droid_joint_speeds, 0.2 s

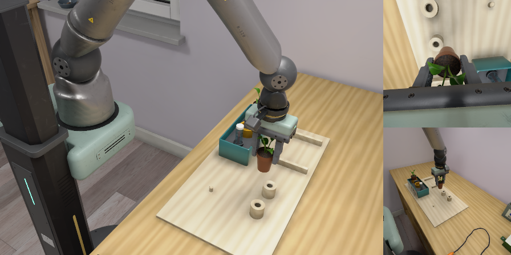R joints 84 33 12 112 -11 36 -63, 174 -460 128, 0 0 -100, 3 100 0, 44. Torso joints 533. Camera -506 -671 722, 68 43 -60, 53 -85 0

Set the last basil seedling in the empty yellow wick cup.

[-0.64, -0.16, -0.22, 0.11, 0.26, 0.02, 1.38, 0.61, -0.003]
